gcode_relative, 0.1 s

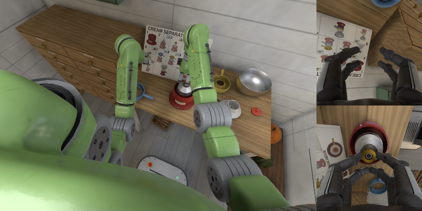R 571 80 179, -1 0 -100, -100 -9 1, 25, tips 18 -21 147, 18 20 147, -18 6 142, -18 -6 142. L 575 356 223, 59 25 -77, -39 92 0, 43, tips 18 29 146, 18 -29 146, -18 -29 147, -18 29 146. Base. Camera 94 28 729, 44 19 -88, 40 -92 0

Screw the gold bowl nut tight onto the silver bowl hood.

T1 G91 G1 X3.6 Y-1.1 Z-0.1 A-0.1 B-0.3 C-12.6 S9.9
T1 M100 (thumb) -0.1 -1.0 0.6
T1 M100 (index) 0.0 1.0 0.5
T1 M100 (middle) 0.0 1.1 0.6
T1 M100 (ring) 0.0 -1.1 0.6
T2 G91 G1 X0.0 Y0.0 Z0.0 A0.0 B0.0 C0.0 S42.4
